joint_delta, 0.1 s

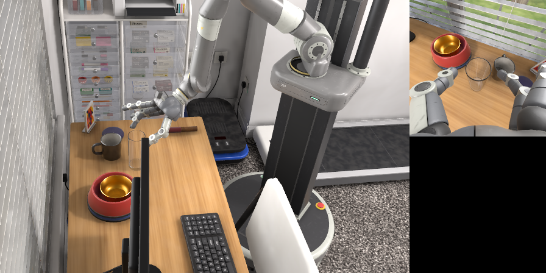R joints 50 51 -1 124 133 59 -102, 523 -393 157, 76 -30 -57, -37 -93 0, 90, tips 0 -57 176, 30 125 157, 0 55 178, -30 125 157. Torso joints 829. Camera 1618 500 1310, -67 -39 -63, -56 82 9

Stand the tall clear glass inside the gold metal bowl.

R493541501465511506491501t500500500i500501500m500500500r500500500
